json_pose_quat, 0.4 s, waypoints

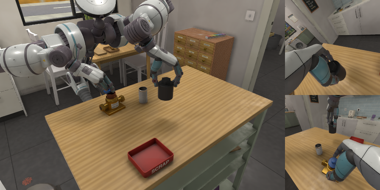R 561 -251 977, -9 49 -87, 98 18 0, 41, tips 21 18 153, 20 104 155, 9 54 92. L 837 -113 1049, -1 1 -100, -67 -75 0, 58, tips 22 -19 153, 30 -100 155, 6 -97 155. Camera 1337 -715 1463, -63 58 -52, 69 72 -3
{"right": {"position": [0.561, -0.251, 0.977], "rotation": [0.198, -0.617, -0.743, -0.164], "gripper": 0.041, "thumb": [0.021, 0.018, 0.153], "index": [0.020, 0.104, 0.155], "middle": [0.009, 0.054, 0.092]}, "left": {"position": [0.837, -0.113, 1.049], "rotation": [0.001, -0.934, 0.356, 0.005], "gripper": 0.058, "thumb": [0.022, -0.019, 0.153], "index": [0.030, -0.100, 0.155], "middle": [0.006, -0.097, 0.155]}}

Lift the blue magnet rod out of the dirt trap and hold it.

{"right": {"position": [0.568, -0.263, 0.992], "rotation": [0.197, -0.627, -0.735, -0.167], "gripper": 0.038, "thumb": [0.021, 0.017, 0.153], "index": [0.021, 0.099, 0.155]}, "left": {"position": [0.845, -0.176, 1.019], "rotation": [-0.004, -0.874, 0.486, 0.000], "gripper": 0.044, "thumb": [0.026, -0.059, 0.143], "index": [0.029, -0.072, 0.149], "middle": [0.006, -0.084, 0.152]}}
